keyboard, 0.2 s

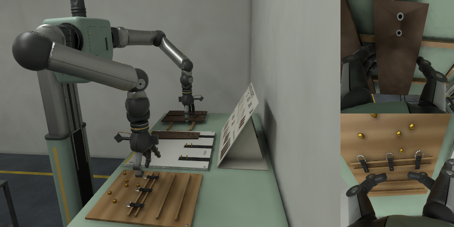R -115 434 823, 0 100 0, 22 0 97, 43, tips 0 -31 129, 23 101 131, 0 29 131, -23 102 129. L 81 486 1574, 0 100 0, -22 0 -97, 91, tips 0 54 146, 23 -53 147, 0 -54 147, -23 -55 147. Base. Camera 505, -2 28 96, 100 6 0

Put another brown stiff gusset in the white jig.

R> x1 L> r6 x18 thumb 0 -3 -1 index 0 3 -1 middle 0 4 -1 ring 0 4 -1
